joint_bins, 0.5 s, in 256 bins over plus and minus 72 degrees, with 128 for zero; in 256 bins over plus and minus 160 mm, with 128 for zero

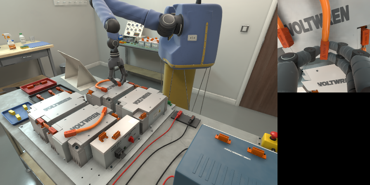R joints 48 117 -61 136 -64 6 -3, 343 -626 50, 11 6 -99, -48 88 0, 13, tips 0 -17 176, 15 18 178, -15 18 177. Torso joints 758. Base. Camera 1341 -595 538, -86 10 -50, 11 99 0

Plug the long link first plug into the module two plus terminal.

128 135 142 122 119 145 116 0 128 128 128 128 128 128 128 128 128 128 128 128 128
